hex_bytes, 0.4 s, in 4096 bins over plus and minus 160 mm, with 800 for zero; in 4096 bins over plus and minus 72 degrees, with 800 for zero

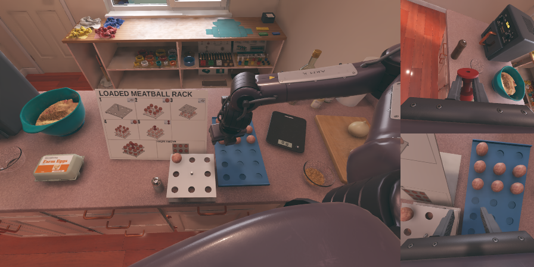R 82 547 384, -7 96 29, 97 0 23, 53. L -632 345 116, -63 67 39, 16 -38 91, 21. Base. Head -23 53. Camera 692, 0 80 60, 100 0 0

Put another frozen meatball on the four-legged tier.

95BB7EA597CC8018AC85C7FE8037FD800800800EA4800800800800800
